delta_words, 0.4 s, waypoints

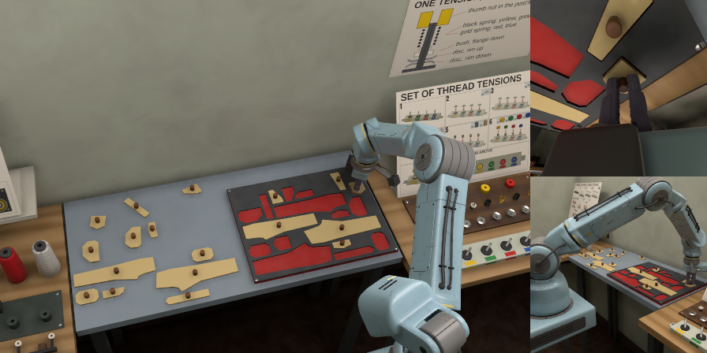R 322 1313 1040, 0 100 -1, 34 1 94, 10. Base. Camera 1343, 4 78 63, 100 -5 0

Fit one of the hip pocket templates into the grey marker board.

R down 3 close 10
